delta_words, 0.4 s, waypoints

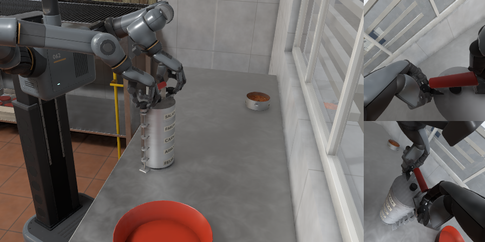R -108 498 1037, 0 100 0, 99 0 15, 18, tips 17 30 123, 25 65 124, 6 65 124, -13 40 63. L -24 498 1159, 0 100 0, -100 0 9, 19, tips 17 -30 123, 25 -65 124, 6 -66 124, -13 -40 62. Base. Camera 764, 2 47 88, 100 -3 0

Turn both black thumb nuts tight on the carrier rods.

R right 2 up 1 cw 30 close 15t503520494i499491498m500490497r500500496 L away 1 cw 43 close 15t502477492i499512496m500512496r500500496 B500500500
